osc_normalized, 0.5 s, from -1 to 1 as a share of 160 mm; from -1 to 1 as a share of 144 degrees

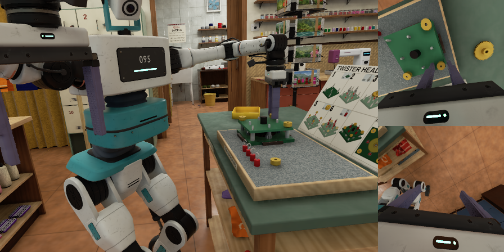R 330 -386 219, 0 0 -100, 0 -100 0, 128. L 446 356 100, 0 0 -100, -49 87 0, 42. Base. Camera 707 -564 333, -56 78 -28, 82 57 -6

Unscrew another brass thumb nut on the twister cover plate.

[0.000, 0.000, 0.000, 0.000, 0.000, 0.000, -1.00, 0.001, -0.002, 0.000, 0.001, 0.001, 0.009, 1.00, 0.000, 0.000, 0.000]
